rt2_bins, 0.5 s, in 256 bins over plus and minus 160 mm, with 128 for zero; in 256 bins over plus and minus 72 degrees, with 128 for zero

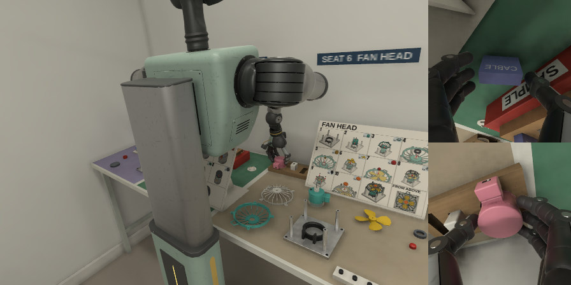R 575 51 55, 15 -3 -99, 24 97 1, 54, tips 0 -36 145, 23 30 146, 0 36 147, -23 31 146. L 389 375 48, 6 -9 -99, 80 60 0, 69, tips 0 44 145, 23 -42 147, 0 -42 147, -23 -42 147. Base. Camera -481 -543 655, 66 65 -37, 66 -74 -12

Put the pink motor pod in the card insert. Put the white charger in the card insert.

0 128 128 130 128 128 128 138 128 123 129 128 130 128 128 134 129 128 130 128 128 128 130 128 128 128 147 128 121 128 128 135 128 128 135 128 128 135 128 128 128 128
